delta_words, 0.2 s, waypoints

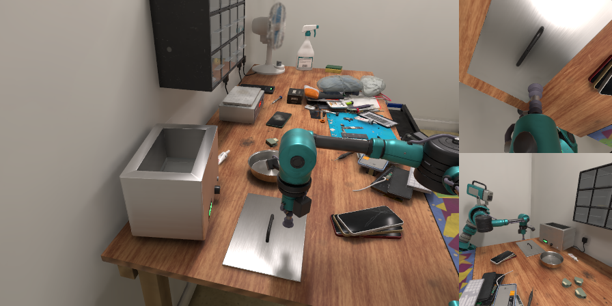R 128 488 524, -1 100 0, 82 1 58, 40. Camera 554, 0 50 86, 100 0 0

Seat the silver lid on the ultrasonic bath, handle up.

R down 22 tipright 1 close 40
